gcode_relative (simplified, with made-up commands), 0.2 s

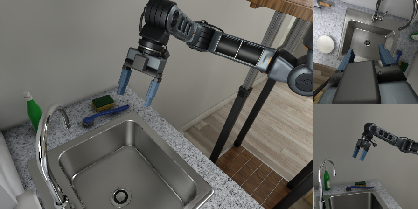R 846 -263 370, 46 15 -88, 41 -91 6, 75. Camera 1112 102 747, -52 -53 -67, -76 64 8

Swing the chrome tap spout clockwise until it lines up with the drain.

G91 G1 X28.8 Y-40.5 Z-4.3 A0.1 B-5.6 C4.0 S75.0
